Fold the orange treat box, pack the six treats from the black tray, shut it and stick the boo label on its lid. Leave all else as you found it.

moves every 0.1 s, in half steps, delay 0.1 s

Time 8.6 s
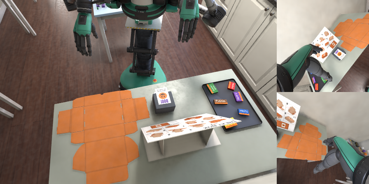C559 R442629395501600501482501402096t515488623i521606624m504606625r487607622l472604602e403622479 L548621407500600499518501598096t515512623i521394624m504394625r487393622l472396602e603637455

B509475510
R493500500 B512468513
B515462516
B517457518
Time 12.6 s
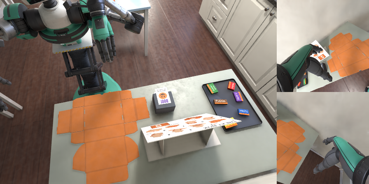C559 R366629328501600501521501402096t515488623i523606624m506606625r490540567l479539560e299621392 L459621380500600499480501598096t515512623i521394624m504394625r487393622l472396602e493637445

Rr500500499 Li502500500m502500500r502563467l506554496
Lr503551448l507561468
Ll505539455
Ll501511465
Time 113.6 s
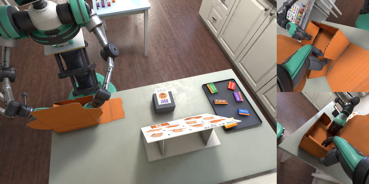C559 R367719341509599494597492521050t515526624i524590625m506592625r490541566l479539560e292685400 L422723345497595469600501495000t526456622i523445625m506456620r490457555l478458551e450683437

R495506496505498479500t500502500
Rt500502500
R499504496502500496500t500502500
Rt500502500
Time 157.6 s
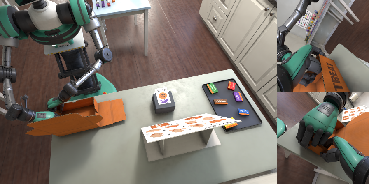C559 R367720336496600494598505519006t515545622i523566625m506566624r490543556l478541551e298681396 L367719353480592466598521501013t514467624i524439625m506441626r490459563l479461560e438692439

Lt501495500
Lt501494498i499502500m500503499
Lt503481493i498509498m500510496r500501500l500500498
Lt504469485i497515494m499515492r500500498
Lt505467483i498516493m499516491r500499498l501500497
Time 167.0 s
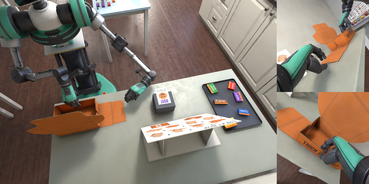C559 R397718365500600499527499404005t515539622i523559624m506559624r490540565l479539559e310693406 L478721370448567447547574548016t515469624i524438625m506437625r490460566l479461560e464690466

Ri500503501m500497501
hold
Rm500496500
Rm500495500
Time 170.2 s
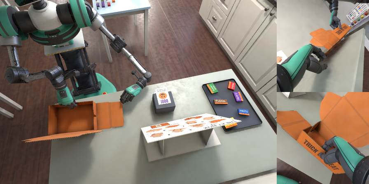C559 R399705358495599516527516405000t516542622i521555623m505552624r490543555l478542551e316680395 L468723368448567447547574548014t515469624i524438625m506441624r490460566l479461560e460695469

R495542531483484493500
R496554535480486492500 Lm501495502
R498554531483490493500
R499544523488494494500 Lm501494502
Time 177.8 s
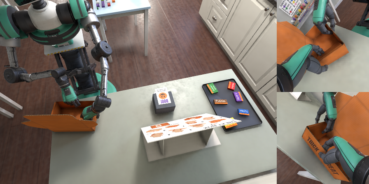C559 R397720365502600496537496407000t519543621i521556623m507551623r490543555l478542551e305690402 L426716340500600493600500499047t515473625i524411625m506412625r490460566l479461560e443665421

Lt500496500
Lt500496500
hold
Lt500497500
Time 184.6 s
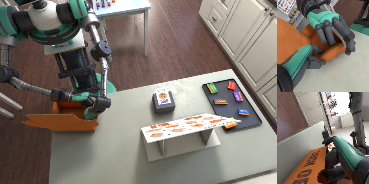C559 R423720360549580465583468545086t515496624i523597626m506597625r490540567l479540559e304676392 L428719340505600493600495498016t516454624i524423625m506423624r490456557l478458552e442664421

R514508495
R524514493t501500500
R525514494
R522512497
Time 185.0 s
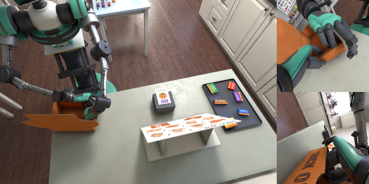C559 R426721360549580466583468545087t515496624i523597626m506597625r490540567l479540559e306676392 L428719340505600493600495498016t516454624i524423625m506423624r490456557l478458552e442664421

R520510498t501501500
R518508497e512496499
R517508500
R519508499
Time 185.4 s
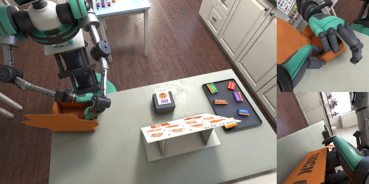C559 R429721359549580466583468545088t515495624i523597626m506597625r490540567l479540559e311676392 L428719340505600493600495498016t516454624i524423625m506423624r490456557l478458552e442664421

R519508499
R519508499t501505502
Rt500507502
R513510498t500510502
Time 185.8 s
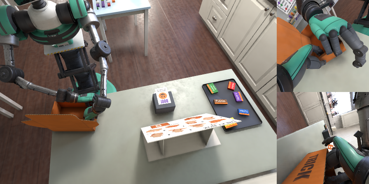C559 R431721360548580465584469545094t516489623i523597626m506597625r490540567l479540559e313675391 L428719340505600494600495498016t516454624i524423625m506423624r490456557l478458552e442664420

Rt499512503
Rt499514503
R509510499t499515503
Rt498517503
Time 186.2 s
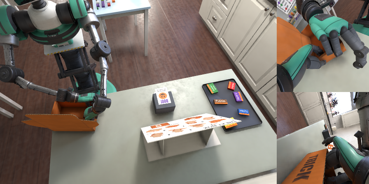C559 R431721359548581465584469545093t516490623i523597626m506597625r490540567l479540559e313675391 L428719340505600493600495498016t516454624i524423625m506423624r490456557l478458552e442664420

Rt498518503
Rt498518503
Rt498519502
R513510498499498496500t498520502 Lt505464478i498516497l500500499
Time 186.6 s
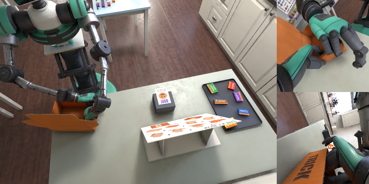C559 R431721359548581465584470544091t516491624i523597626m506597625r490540567l479540559e313675391 L428719340505600493600495498016t516454624i524423625m506423624r490456557l478458552e442664420

R517510496t498521502
R517508496t498521502
R517508496t497522502
Rt497522502
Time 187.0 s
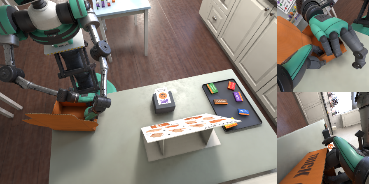C559 R432721359547580464585470544089t516493624i523597626m506597625r490540567l479540559e313675391 L428719340506600493600494498016t515455624i523425625m506424624r490456557l478458551e442664420

hold
R513506498t496522502
hold
Rt496523502
hold
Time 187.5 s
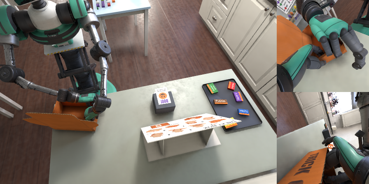C559 R432721359547580464585470544088t516495624i523597626m506597625r490540567l479540559e314675391 L429719340506600493600494498016t515456624i523425625m506425624r490456557l478458551e442664420

Rt495523502
hold
hold
R510506497 L497524500
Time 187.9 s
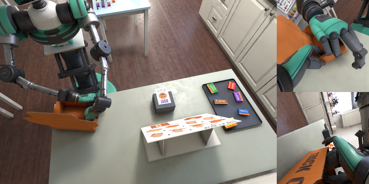C559 R432721359547580464585470544086t516496624i523597626m506597625r490540567l479540559e314675391 L429719340506600493600494498016t514456624i523426625m506425624r490456557l478458551e442664420

R509506499 L497520500
R506506498t495520501 L497516500
R506504498 L497514500
L497510500
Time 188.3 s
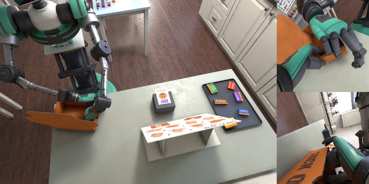C559 R431722359548580464584469544082t514500625i523597626m506597625r490540567l479540559e313675391 L429718340506600494600494498015t514456624i523427625m506425624r490456557l478458551e443664421

Rt497515501 L497508500
Rt498513500
Rt498510500 L493508500
Rt498509500 L493508500t508461477i499511498r500501499
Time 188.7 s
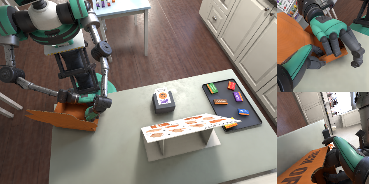C559 R432722359548580465584469544079t514503625i523597626m506597625r490540567l479540559e313676392 L429718340506600494600494498015t513457624i523428625m506426624r490456557l478458551e443664421

R506500501t498507500
Rt499506500
Rt499505501
Rt499505501
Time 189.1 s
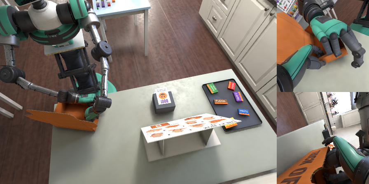C559 R432722359549580465584469545081t514502625i523597626m506597625r490540566l479540559e313676392 L429718340506600494600494498015t513457624i523428625m506426624r490456557l478458551e443664421

Rt499504501
Rt500503500
Rt500503500
R500502500t500502500
R488496501t500502500
R477488502t500501500
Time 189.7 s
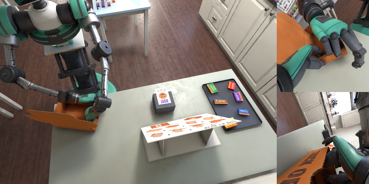C559 R432722359549580465584468545082t514500625i523597626m506597625r490540566l479540559e312676392 L429718340506600494600494498015t513457624i523428625m506426624r490456557l478458551e443664421

R473478504
R476472505500504500500t501497500 Li499514497
R487456507500508500500t501496500
R497442507502512499500t501496500e479456478
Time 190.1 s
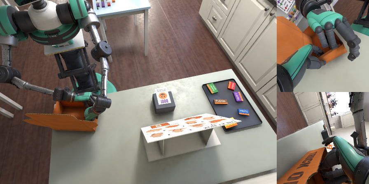C559 R427717360549580464584468544082t514501625i523597626m506597625r490540566l479540559e306674391 L429718340505600494600494499015t514456624i523426625m506425624r490456556l478458551e443664421

R501436509503514500500
R496438508504514502500
R471460501513518511500
R443486492523522518500
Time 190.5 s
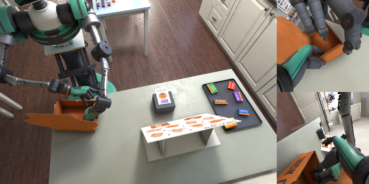C559 R425703361543581460589469533086t515497625i523597626m506597625r490540566l479540559e301665387 L429718340505600494600495499015t514456624i523426625m506425624r490456556l478458551e443664421

R431496486528524522500
R430498484529524523500
R429500487529524523500
R429500487529524523500
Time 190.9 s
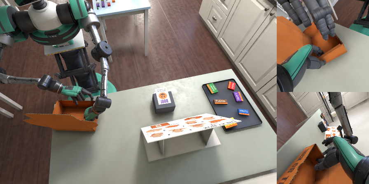C559 R409702359522593472597480511086t515497625i523597626m506597625r490540566l479540559e293661386 L429718340505600494600495499015t514456624i523426625m506425624r490456556l478458551e443664421

R431498486530524525500 L503502500
R430500484530524525500e480470497 L504498502
R430500484529524523500 L502500513500494500500e528518522
R434500486528522522500 L497500527500488500500
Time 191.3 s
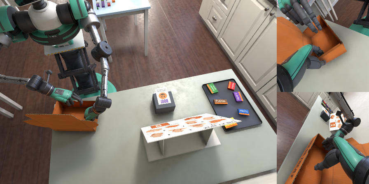C559 R393702356501600491599498490086t515497625i523597626m506597625r490540566l479540559e288655386 L429718341505600495600495499015t515455624i523425625m506425624r490457556l478458551e446666423

R461498494518512514500 L496500535501488502500
R487500499 L496500535501488502500t505464478i499516496m500515495l501500500
L494500533501488502500
R500500500 L494500533500488500500
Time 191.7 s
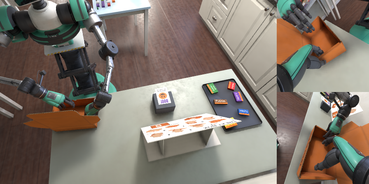C559 R385702355493600502598507483086t515497625i523597626m506597625r490540566l479540559e287654386 L428718347506600495600495508014t515454624i523425625m505425624r490457556l478458551e452672430

L494500533500488500500
L496500532501490502500
L498500518503494500500
Lt503465479
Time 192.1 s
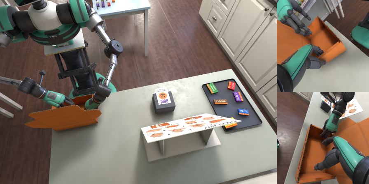C559 R385702355492600501598508483086t515497625i523597626m506597625r490540566l479540559e287654386 L427718354506600495599495516014t516454624i523425625m506425624r490457556l478458551e458678439

hold
hold
L500500500500500500500
R500506500
R502540499
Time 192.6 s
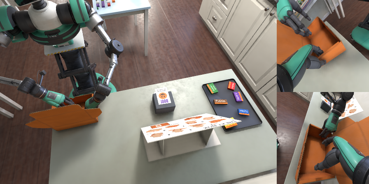C559 R385702355492600501598508483086t515497625i523597626m506597625r490540566l479540559e287654386 L428718355506600495598495517014t516454624i522425625m506425624r490457556l478458551e458678439

R502576499500498500500
R500592497500496500500
R500590497500496500500
R500570500 Lt502466479
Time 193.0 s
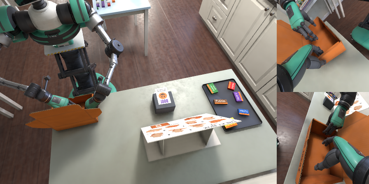C559 R385718355492600502598508485086t515497625i523597626m506597625r490540566l479540559e289662388 L428718355506600495598495517014t516454624i522425625m506425624r490457556l478458551e458678439

R500548500
R500536500
R500530500e503506500
R498522501 L501500502499500506500
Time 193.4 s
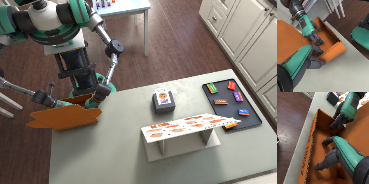C559 R386728355493600501599507485085t515497625i523597626m506596625r490540566l479540559e290665389 L428718355506600495598495517014t515454624i522425625m506426624r490457556l478458551e458678439

Rm500503501 L503498500498500511500
L504498502500500514500
Rm500504501 L506498501499500516500
L506498501499500516500
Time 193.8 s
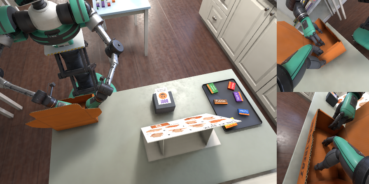C559 R386729355495600500599505485085t515497625i524597626m506595624r490540566l479540559e290665389 L428718355499600494599502517013t515454624i522426625m506427624r490456557l478458551e458680441

Rm500505502 L507496500499500516500
L507496500499498516500t502465479i500514497m500512496
Rm500505502 L507496500498498514500
hold
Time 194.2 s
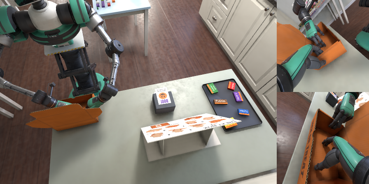C559 R386729354495600500599505485086t515497625i524598626m507596625r490540566l479540559e289665389 L428718355489599492598513517012t514454624i523426625m506427624r490456557l478458551e458681442

Rm499505502 L502496499501500504500t502463480i499516496m500515495
Rm499505502
Rm499506502
hold
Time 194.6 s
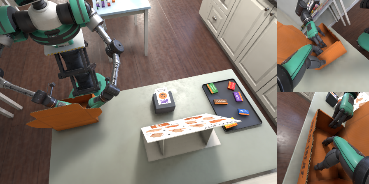C559 R386728355495600500599505485085t515497625i524597626m507596625r490540566l479540559e289665389 L429718355486599491597515517012t514453624i523426625m506427624r490457557l478458551e458681442

hold
hold
Rm499507501
hold
Rm499508501 L500496497
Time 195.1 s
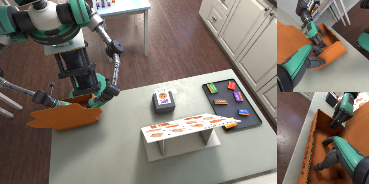C559 R386728355495600500599505485086t515497625i524597626m506596625r490540566l479540559e289665389 L429718355486599491597515517011t514453624i523426625m506427624r490457557l478458551e458681442

hold
hold
Rm499508501
R496522501
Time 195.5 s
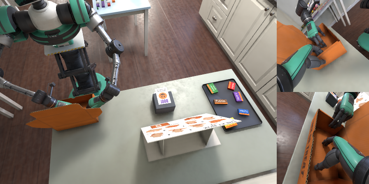C559 R386728355495600500599505485086t515497625i524597626m506596625r490540566l479540559e289665389 L429718355486599491597515517011t514453624i523426625m506427624r490457557l478458551e458681442

R496530501
R496532501503500508500m499509501 L500496497
L503496498
R494530502 L506496498
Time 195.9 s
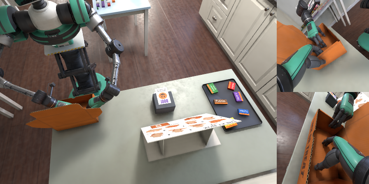C559 R386729354497600499599503486085t515497625i524597626m507596625r490540566l479540559e289666389 L429718355486599491597515517011t514453624i523427625m506427624r490457557l478458551e458681442

Rm498510502 L509496499
Rm498511502 L510496500
Ri500499500 L510494500
L510494500
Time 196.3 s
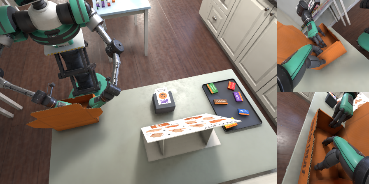C559 R386729354497600499599503486087t515497625i524597626m507599625r490540566l479540559e289666389 L430717355486599491597515517011t514452624i523426625m506427624r490457557l478458551e459681442

Rm498507502 L510494500
L510494500t504465480i499517496m500515494
Rm498504502
Rm498502502
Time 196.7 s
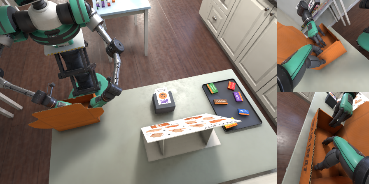C559 R387729354498600499599502486089t515496625i524597626m507603625r490540566l479540559e289666389 L431717355486599491597515517010t514452624i523426625m506427624r490457557l478458551e459681442

Rm497500502
Rm497499503
Rm497498503
Rm497497503
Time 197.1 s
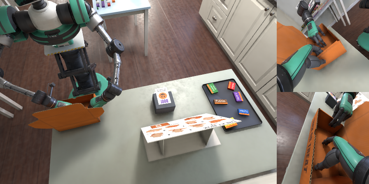C559 R387729354498600499599502486089t515496625i524597626m507603625r490540566l479540559e289666389 L431717355486599491597515517010t514452624i524427625m507427624r490457557l478458551e459680443

Rm497496502 L502496499
Rm497495502
Rm498494502 Lt501481492i499509498m500508497
Rm498494502 L499496498502500499500t499500500i499500500m500501500
Rm498493503 L496496498502498496500t500501500i500499500m500499500
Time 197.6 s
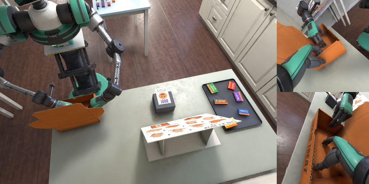C559 R387729354498600499599502486088t515496625i524597626m506602625r490540566l479540559e289666389 L431717355486599491597515517011t514452624i523426625m507427624r490457556l478458551e459681443

Rm498492503 L495496496502498496500t500501500i500498500m500498500
L495500496502498496500t500500499i501497500m500497500
Rm499491503 L495504496502498496500t500501498i500497500m500497500
L495506496503498493500i500498500
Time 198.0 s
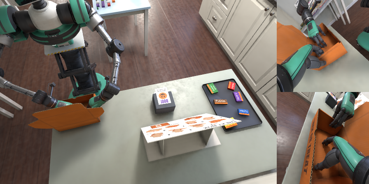C559 R387729355498600499599502486088t515496625i524597626m506601625r490540566l479540559e289666389 L430716355490599492597511519020t514458625i524422625m507423624r490457556l478458551e459680442

Rm499490502 L495504496503498493500t501499497m500498500
Rm499489502 L494502495502498496500t501497497i500499500
L494502495502498496500t502499498i500501500r500503510l501503508
Rm499488502 L492502496501498494500t502488496i500507500m499507500r500503508
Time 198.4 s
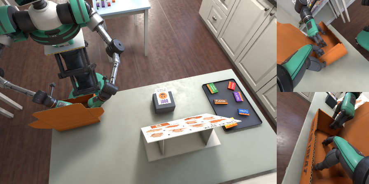C559 R387729355498600499599502486087t515496625i524597626m506600625r490540566l479540559e289666389 L429717355494600493598507521024t514460623i523421625m507421625r490457556l478459551e459680442

L492502496501498494500t504475489i499515498m499514497r500501504l501501504
Rm499488503 L495502496502498496500t506463480i498519496m499518495r500500497l500499498
Rm500488503 Lt505466482i499514497m500513496r500500497l501499497
Lt504475488i499509498m500509498r500500497l501499498
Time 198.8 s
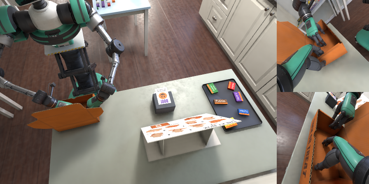C559 R387729354498600499599502486085t515496625i523597626m505595625r490540566l479540559e289666389 L429717355498600494597504522011t515455622i523428625m506428624r490460561l479460555e459680441

Rm501492502 Lt504474486i499510497m500510497r500499497l500499498
Rm501494502 Lt504470483i499513497m499513496l500500498
Lt504469482i499514497r500499497l500500498
Rm501495503 Lt504468481i499515496m499514495l500499498
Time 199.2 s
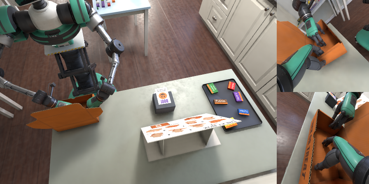C559 R387729354497600499599503485084t515496625i523597626m506594625r490540566l479540559e289666389 L428717355497600494597504522011t515454622i523428624m506428624r490459558l479460553e459680441

Lr500499498
Rm501496503
Rm501497502
hold
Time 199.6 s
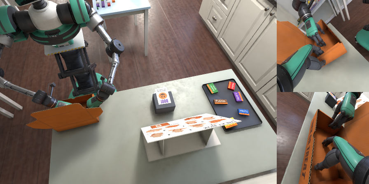C559 R387729354497600499599502485085t515496625i523597626m506595625r490540566l479540559e289666389 L428717355498600494597504522009t514454622i524429624m506429623r490458556l478459551e459680441

Rm501498502
L498500497499500506500
Rm501499503 L500498497497500512500
L502498496496502515500
